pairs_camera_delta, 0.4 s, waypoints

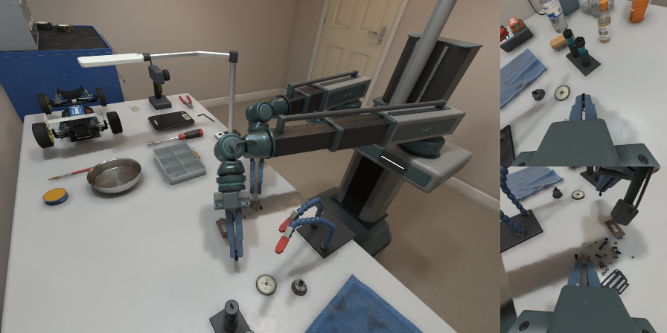R 17 73 728, -4 100 -3, -100 -4 5, 10. L -31 194 541, 8 99 -10, -100 9 4, 4. Camera 1277, 9 -79 -61

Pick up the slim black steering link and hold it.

R: position x=+0 y=+0 z=+0 rotation rx=-0.1 ry=+0.0 rz=+0.0 | L: position x=+39 y=-29 z=+22 rotation rx=-7.1 ry=+38.1 rz=+9.9 grip=-4
